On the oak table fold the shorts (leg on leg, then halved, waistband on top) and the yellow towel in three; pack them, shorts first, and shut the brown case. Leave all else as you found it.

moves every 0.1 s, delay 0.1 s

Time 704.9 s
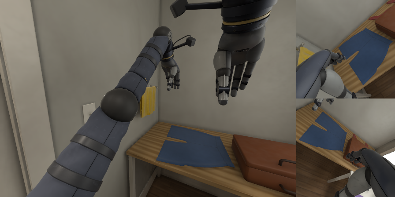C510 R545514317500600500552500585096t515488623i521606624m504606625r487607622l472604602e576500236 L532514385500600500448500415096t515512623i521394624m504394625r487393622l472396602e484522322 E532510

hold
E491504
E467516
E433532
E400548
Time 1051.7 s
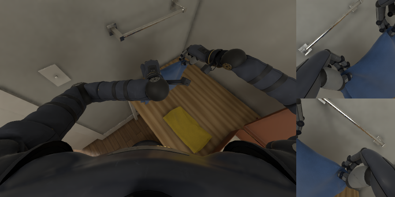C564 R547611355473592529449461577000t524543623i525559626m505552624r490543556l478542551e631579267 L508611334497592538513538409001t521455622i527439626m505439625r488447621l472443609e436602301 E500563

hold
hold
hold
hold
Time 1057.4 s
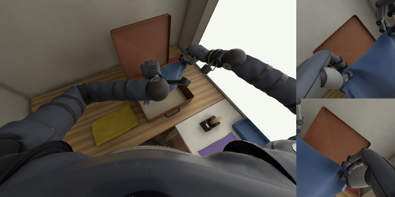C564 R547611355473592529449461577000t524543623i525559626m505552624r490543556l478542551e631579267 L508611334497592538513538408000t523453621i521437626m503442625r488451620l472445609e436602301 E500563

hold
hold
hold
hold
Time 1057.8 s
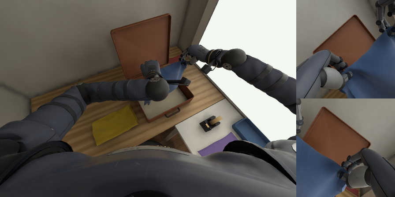C564 R547611355473592529449461577000t523543623i525559626m505552624r490543556l478542551e631579267 L508611334497592538513538408000t523453621i521437626m503442625r488451620l472445609e436602301 E500563

hold
hold
hold
hold
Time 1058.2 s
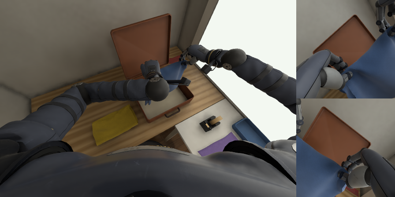C564 R547611355473592529449461577000t524543623i525559626m505552624r490543556l478542551e631579267 L508611334497592538513538408000t523453621i521437626m503442625r488451620l472445609e436602301 E500563

hold
hold
hold
hold
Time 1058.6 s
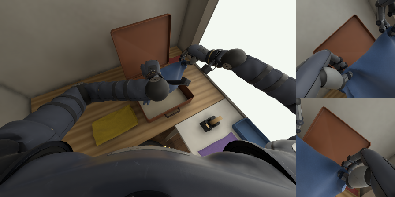C564 R547611355473592529449461577000t524543623i525559627m505552624r490543556l478542551e631579267 L508611334497592538513538408000t523453621i521437626m503442625r488451620l472445609e436602301 E500563

hold
hold
hold
hold
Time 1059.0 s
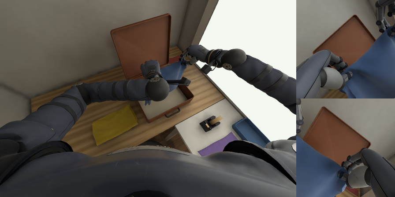C564 R547611355473592529449461577000t523543623i525559627m505552624r490543556l478542551e631579267 L508611334497592538513538408000t523453621i521437626m503442625r488451620l472445609e436602301 E500563

hold
hold
hold
hold
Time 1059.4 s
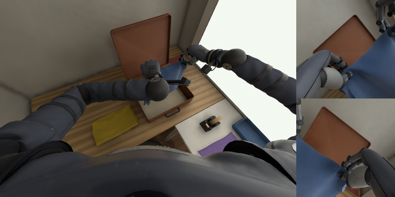C564 R547611355473592529449461577000t523543623i525559627m505552624r490543556l478542551e631579267 L508611334497592538513538408000t523453621i521437626m503442625r488451620l472445609e436602301 E500563

hold
hold
hold
hold
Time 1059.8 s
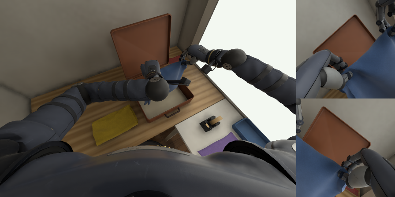C564 R547611355473592529449461577000t523543623i525559627m505552624r490543556l478542551e631579267 L508611334497592538513538408000t523453621i521437626m503442625r488451620l472445609e436602301 E500563

hold
hold
hold
hold
hold
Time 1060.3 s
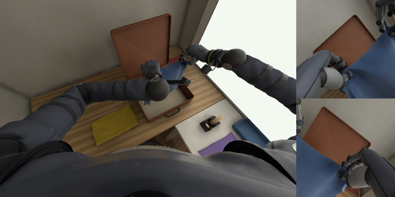C564 R547611355473592529449461577000t523543623i525559627m505552624r490543556l478542551e631579267 L508611334497592538513538408000t523453621i521437626m503442625r488451620l472445609e436602301 E500563

hold
R499500502 L499500502
R499501505 L499501504
R498503509 L497503509
R496504513 L496504513
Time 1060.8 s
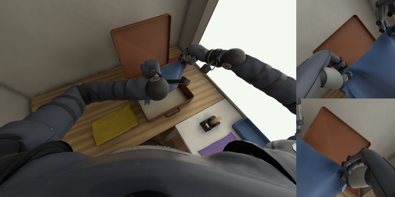C564 R547611357473592529449461576000t523543623i525559627m505552624r490543556l478542551e630580269 L507612336497592538513538408000t523453621i521437626m503442625r488451620l472445609e435602301 E500563

R495505517499500500500 L495506517499500499500
R495506519 L495506519
R495507519 L495507519
R495506519 L495507519
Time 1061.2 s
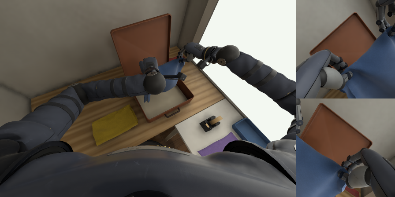C564 R545614364473592528449462577000t523543623i525559627m505552624r490543556l478542551e625583274 L505614343497593537513537408000t523453621i521437626m503442625r488451620l472445609e432602300 E500563

R495506519500500499500 L495507518e492496501
R495507519 L495506518499500499500
R495508518499500500500 L494507519
R495508518 L494508519
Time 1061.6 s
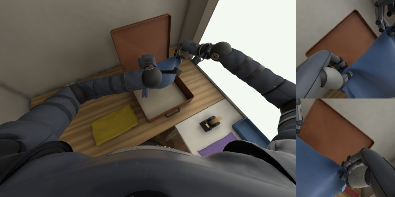C564 R543618372473592527448463577000t523543623i525559627m505552624r490543556l478542551e620586281 L503617351498593536513536408000t523453621i521437626m503442625r488451620l472445609e429601300 E500563

R494507519 L494508518500500499500
R494507518500500499500 L494507517
R494508518 L493508517
R494508518 L493508518499500499500
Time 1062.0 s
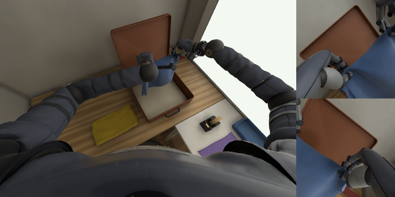C564 R541621380474593526448464577000t523543623i525559627m505552624r490543556l478542551e614587287 L501621359499593536513536408000t523453621i521437626m503442625r488451620l472445609e427601300 E500563

R494508518499500500500 L494508518e496496502
R494508517 L494508517
R494509517 L494509517
R493510517499501499500 L493509517499500499500
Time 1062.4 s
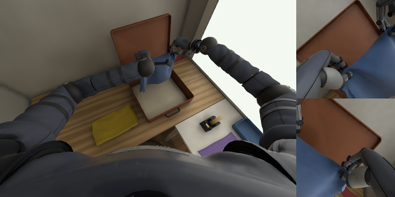C564 R538625388474593525448464578000t523543623i525559627m505552624r490543556l478542551e608589292 L498625366499594535514535407000t523454621i521437626m504442625r488451620l472445609e425600300 E500563

R493509517 L493509517
R493509517 L493510517
R494510517500500500500 L493510517
R494510517 L494510516499500500500
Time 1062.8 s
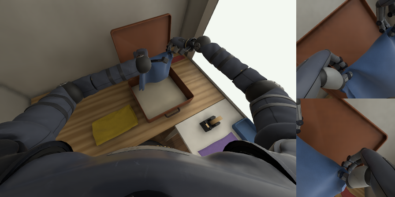C564 R535629395475594524448466578000t523543623i525559627m505552624r490543556l478542551e600590298 L495630374500594534514533407000t523454621i521437626m503442625r488451620l472445609e425600300 E500563

R494509515499500499500 L494509514
R495507513 L495507512500500499500e499497502
R496504509 L496505509500500499500
R498503505 L497503505
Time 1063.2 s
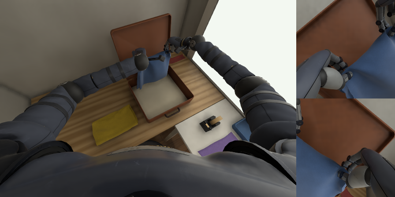C564 R533633401475594523447467579000t523543623i525559627m505552624r490543556l478542551e593590302 L493634380500595533514532406000t523454621i521437626m504442625r488451620l472445609e425599301 E500563

R500503501 L500502501
R502504498 L501503498
R503507495 L502506495
R503510493 L503510493
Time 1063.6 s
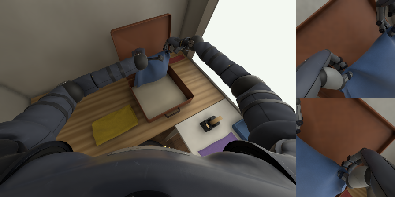C564 R532635402475594523447467579000t523543623i525559627m505552624r490543556l478542551e593591301 L493635381501595533514532406000t523454621i521437626m504442625r488451620l472445609e425600300 E500563

R504513492 L504513491
R505514491 L505515490
R505515489499500500500 L506514489499500499500
R505514489e508502494 L506514489
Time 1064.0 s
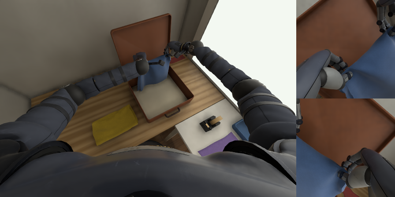C564 R534641398476594523447467579000t523543623i525559627m505552624r490543556l478542551e595594298 L495641377501595532514532406000t523454621i521437626m504442625r488451620l472445609e427603298 E500563

R506514488499500499500e508502493 L506514488
R506513488e507505492 L506514488499500500500
R506513488499500500500e507505492 L506513488
R506513488499500500500 L506513488499500499500
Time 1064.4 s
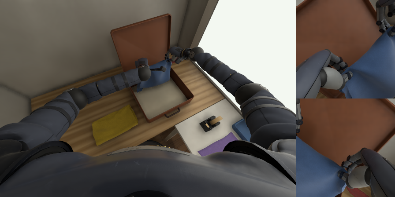C564 R537647393476595522447469579000t523543623i525559627m505552624r490543556l478542551e598596295 L497647372501595531515530406000t523454621i521437626m504442625r488451620l472445609e428606296 E500563

R506513488499500499500 L506514488499500499500
R506514488498500499500 L506514488498500499500
R506514488 L506513488e503504497
R506513489499500500500 L506513488499500499500
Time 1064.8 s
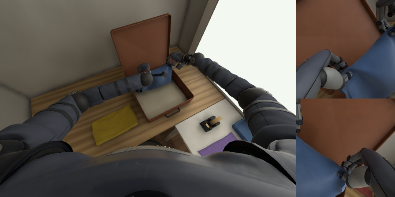C564 R540653389477595520447471580000t523543623i525559626m505552624r490543556l478542551e601597292 L500653367503596529515528405000t523454621i521437626m504442625r488451620l472445609e429609293 E500563

R505513489499500499500 L505512490
R504510491499500499500 L504511491499500500500
R503507493 L503507493499500500500
R502504496499500500500 L502504496
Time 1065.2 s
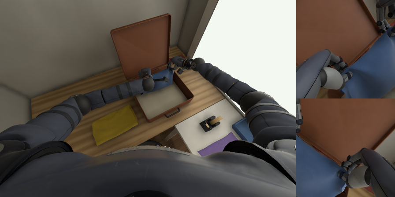C564 R542658384478596519447472580000t523543623i525559626m505552624r490543556l478542551e602599289 L502658363503596528515527405000t523454621i521437626m504442625r488451620l472445609e431611292 E500563

R501502498 L501502498
hold
hold
hold
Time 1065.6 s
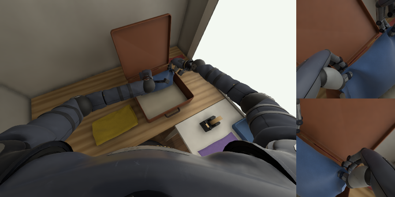C564 R542659384478596518447473580000t523543623i525559626m505552624r490543556l478542551e603599289 L502659362503596528515527405000t523454621i521437626m504442625r488451620l472445609e431611291 E500563

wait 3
R500500499 L500501499499500499500
R501502498 L501502498
R503506495499500499500 L503505495
R505508492 L504508492499500500500
R505510490498500499500 L505511490498500499500
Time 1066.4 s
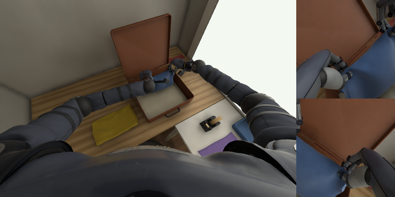C564 R543661382479596517446474580000t523543623i525559626m505552624r490543556l478542551e604599288 L503661361504596527515526405000t523454621i521437626m504442625r488451620l472445609e432612290 E500563

R506512489 L506512489498500499500
R506513488498500499500 L507512488498500499500
R506512489498500499500 L506512488498500499500
R506512489498500499500 L506512488498500499500
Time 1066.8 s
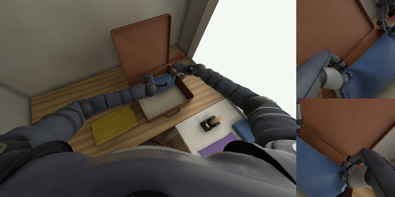C564 R546666378480597515446477581000t523543623i525559626m505552624r490543556l478542551e605601285 L506666356505597524516523404000t523454621i521437626m504442625r488451620l472445609e433615288 E500563

R506513489498500499500 L506512489498500499500e503503497
R506512489498500499500 L506512489498500499500t499467479
R506512489498500499500 L505513489498500499500
R506513489498500499500 L506513489498500499500
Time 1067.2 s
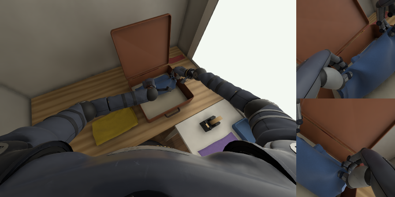C564 R548671373481598512446480582000t523543623i525559626m505552624r490543556l478542551e607602282 L508671352506598521516520403000t523454621i521437626m504442625r488451620l472445609e435617286 E500563

R505513489498500499500 L506513489498500499500
R505513489498500499500 L506512489498500499500
R506513489498500499500 L505513489498500499500
R506513490498500499500 L505513489498500498500
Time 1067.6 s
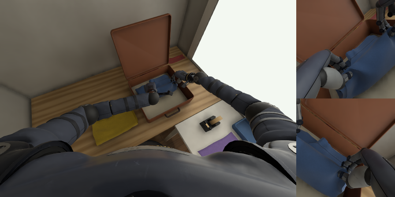C564 R551677368483598509445483582000t523543623i525559626m505552624r490543556l478542551e607603280 L511677347508598518516517403000t523454621i521437626m504442625r488451620l472445609e437619284 E500563

R506513490498500499500 L506513489498500498500
R505513489498500499500 L506513489498500499500
R505513489498500499500 L505513489498500499500
R506513489498500499500 L505513489498500499500e504502497
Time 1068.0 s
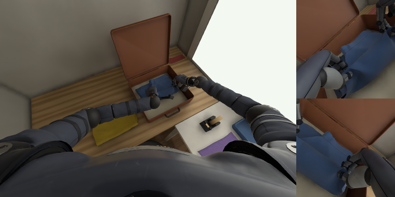C564 R553682364484599506445486582000t523543623i525559626m505552624r490543556l478542551e608604278 L514682342510598516517514402000t523454621i521437626m504442625r488451620l472445609e439621281 E500563

R506513489498500499500 L506513489498500499500
R506513489498500499500 L506512490498500499500
R506513490498500499500 L506512489498500499500
R505512491 L504511491498500499500
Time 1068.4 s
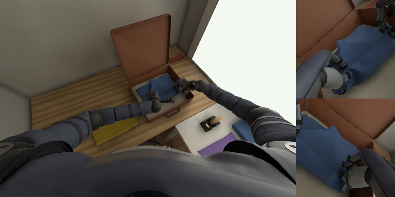C564 R556688359486599504445489583000t523543623i525559626m505552624r490543556l478542551e608606276 L516688337511599513517511402000t523454622i521437626m504442625r488451620l472445609e441623279 E500563

R504510492499500499500 L504510492
R503507494499500499500 L503508494499500499500
R502505496 L502505496
L501502499499500500500
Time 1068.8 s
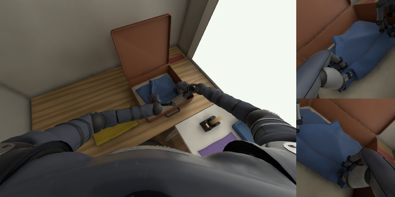C564 R557692356487599502445491583000t523543623i525559626m505552624r490543556l478542551e608606275 L518692334512599511517509402000t523454622i521437626m504442625r488451620l472445609e443624277 E500563

hold
hold
hold
R501500499t498534480i494476489m499485491r500500501 L500500499t498470482i499527489r500499500
R501500498t495519491i496485494m500493496r500498503l500499501 L501500498t495486493i499518494m501505498r500495501l500497500
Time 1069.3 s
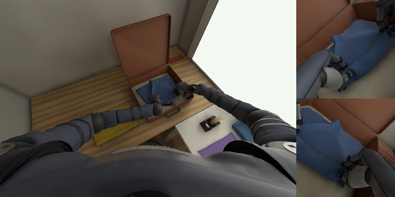C564 R558692356487599502445491583000t523543623i525559627m506552624r490543556l478542551e609606275 L518692334512599510517508402000t523454622i520437626m504442625r488451620l472445609e443624277 E500563

R501500497t492499500i498496498m500504501r500498505l501499504 L501500497t493505501i501507498m501500500r500491502l500494500
R501500497t492492502i499499499m500507502r500498508l501498505 L502500498t493513503i502502499m500497501r500489502l500494500
R501500497499501500500t491488501i500503499m500510501 L501500498501500500500t492515502i501500498m500495500r500491501l500493500
R501500498t493492500i500502499m500506500r500500504 L501500498t494511501i501499499m500496500
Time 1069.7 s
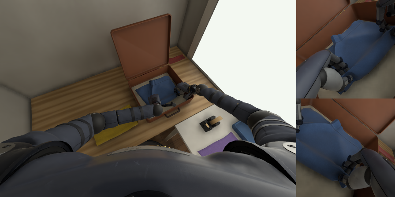C564 R558692355487599502445491583010t517534625i524560626m506560625r490540564l479540556e609606274 L518692333512599511517509402011t516466624i521439625m504439625r488440622l472438609e443624277 E500563

R501500498t495490499i500507499m500509500r500500502l500500502 L501500498t496511500i500496500m500496500r500495500l501494500
R501499498t499495500i500504500 L501499498t500504500i500496501m500496500r500496500l501495500
R501497498t501498500i500504500m500504500l500500502 L501497498
R501493499t502497500i500505500m500503500e505494501 L500494499t502501500i500496500m500496500r500496500l500496500
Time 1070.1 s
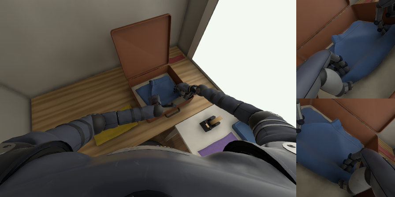C564 R559692354487599501446492583025t513526624i524565625m506568625r490540566l478540558e610606273 L519691332512599511517509402024t514474624i521435626m504434625r488434622l473432609e443624276 E500563

R500488499i500504500l500500501 L500488499t501502500i500495500m500496500r500495500l500496500
R500483500t501496500i500504500m500503500 L500482499
R499478499 L498477499t500503500i500496500m500497500r500497500l500497500e492497506
R498475500t500497500i500503500m500503500l501499501 L496474500t500504500i500497500m500497500r500497500l500496500e490495508
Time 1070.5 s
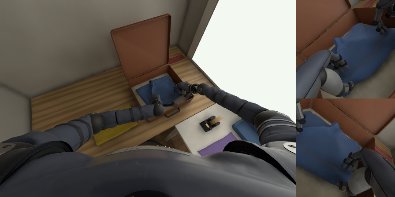C564 R559685353487599501446492583033t515523624i524570625m506571625r490540566l478540559e614602272 L519684332512599511517509402031t515476624i521430625m504430625r488429622l473428609e441623277 E500563

R495473501501500500500t500498500m500502500 L492473500501500501500m500497500e488495507
R493473502t500497500i500503500m500502500 L490472500t500503500i500497500m500497500r500497500l500497500
R492475501 L487474499
R490476501t500497500i500503500m500502500 L486476498t500503500i500497500m500497500r500497500l500497500
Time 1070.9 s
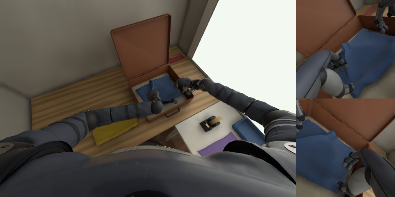C564 R556674354487599502446491583038t515520624i524574625m506573625r490540566l479539560e617599272 L515673332512599512517510402038t515480624i521426625m504426625r488426622l473424609e435622280 E500563

R489479501m500502500 L484480498m500498500l500498500
R489482501m500502500 L483483499m500498500r500498500l500498500
R487484500 L482486498i500499500e481494502
R483485499t501498500i500501500m500502500 L480487496t500502500i500499500m500499500r500499500l500499500
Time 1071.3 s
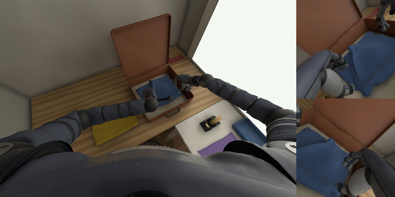C564 R551666354487599502446491583042t514518624i524576625m506576625r490540566l479539560e618598273 L508665331512599512517510402043t515482624i521424625m504424625r488424622l473422609e427620280 E500563

R479487497 L477489495499500500500i500499500m500499500
R477489496499500500500i500502500 L475490494498500499500i500499500m500499500r500499500l500499500
R477491496t500499500 L475492495
R479493497499500499500 L477495495
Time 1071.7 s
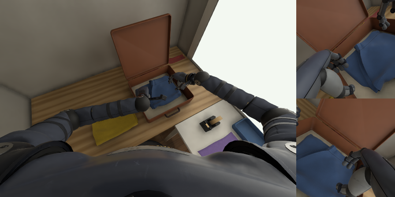C564 R542661353487599501446492584046t515517624i524577625m506577625r490540566l479539560e615600274 L498661329513599511517509402045t514483624i521423625m504423625r488423622l473421609e417617278 E500563

R484496497 L484497496
R491498498 L490498498e490495499
R496500499 L496500499
L499500500
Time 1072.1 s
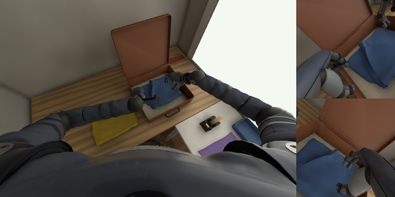C564 R538660352488599501446493584046t515516624i524578625m506577625r490540566l479539560e613601275 L493660327513599511517509402045t514484624i521423625m504423625r488423622l473421609e412616276 E500563

hold
hold
R496499498m500501500 L496500499499499500500i500499500m500499500r500499500l500499500
R492499497499499500500t500499500 L492500497t501501500
R484499495 L484499494499498500500
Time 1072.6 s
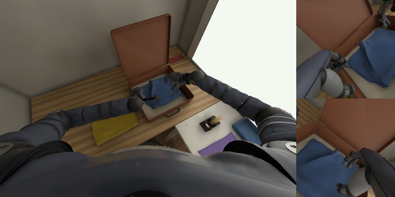C564 R536660351488599501445493583046t515516624i524578625m506578625r490540566l479539560e612602276 L491660327512599510518508402046t514484624i521423625m504422625r488422622l472420610e411616276 E500563

R477500493499499499500t500499500i500501500m500501500 L476499492499497500500t500501500i500499500m500499500r500499500l500499500
R470500489 L470500489498496501500t500501500
R467499488499500498500t500499500m500501500 L467500488497495501500t500501500i500499500r500499500l500499500e475491489
R466499488499499498500e482510509 L466500488497495501500t500501500e474488488
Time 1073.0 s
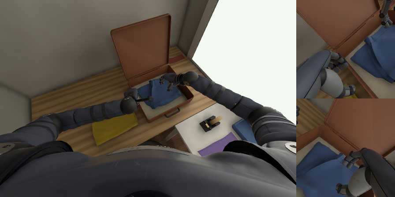C564 R526660348489599499444495583048t515515624i524578625m506579625r490540566l479539560e606606278 L481660323511599508522506403048t515485624i521422625m504421625r488421622l472419610e402613271 E500563

R467499489499499498500t500499500i500501500m500501500 L466500488498495501500t500501500i500499500m500499500r500499500l500499500e474487486
R467499489499499499500t500499500 L466500488498495501500
R467500488498499499500t500499500i500501500m500501500 L466500488498495501500t500501500i500499500r500499500l500499500
R467500488t500499500 L466500488497495501500
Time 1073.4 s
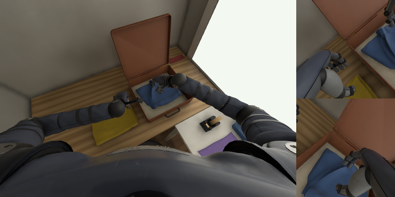C564 R512659343491600497443497582050t515514624i524579625m506580625r490540566l479539560e597610281 L466660318510599506529503404050t515485624i521421625m504420625r488420622l472418610e391607264 E500563

R467499489499499498500t500499500i500501500m500501500 L467500489497495501500t500501500i500499500m500499500r500499500l500499500
R467500488498499498500t500499500 L467500489497496501500t500501500
R467501489498500499500t500499500i500501500 L466501488498496500500t500501500i500499500m500499500r500499500e476476485
R466503488498501499500 L465502488498497500500t500501500
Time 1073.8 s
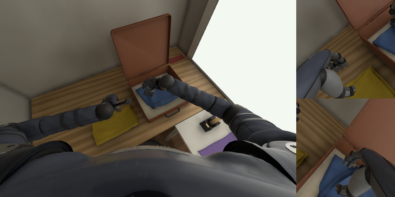C564 R498659338493600494442501582052t515514624i524580625m506581625r490540566l479539560e586614284 L452660313508600503536499407051t515486624i521420625m504420625r488419622l472417610e381599257 E500563

R465504487498501498500t500499500i500501500m500501500 L465504488497499500500t500501500i500499500m500499500r500499500l500499500
R465506488498501498500 L465506487497499499500
R466509488498501498500t500499500i500501500m500501500e469505504 L464509487497499499500t500501500i500499500m500499500r500499500
R467511488498501499500t500499500 L465511488497499499500
